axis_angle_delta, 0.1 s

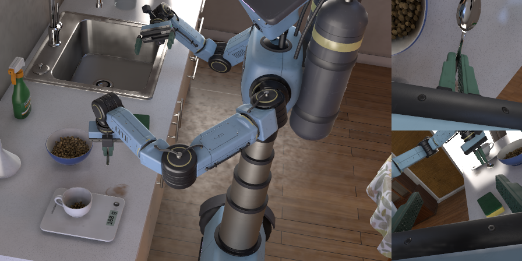R 426 -134 233, -4 100 -7, 93 1 -37, 110. L 488 261 83, 2 -14 -99, -98 -22 1, 6. Camera 163 1585 1371, 3 -76 -65, -99 -13 10

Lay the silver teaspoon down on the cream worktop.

left position: -0.1 -0.3 -4.3; rotation: -0.98 -0.20 0.00 3.2; gripper: 0.0
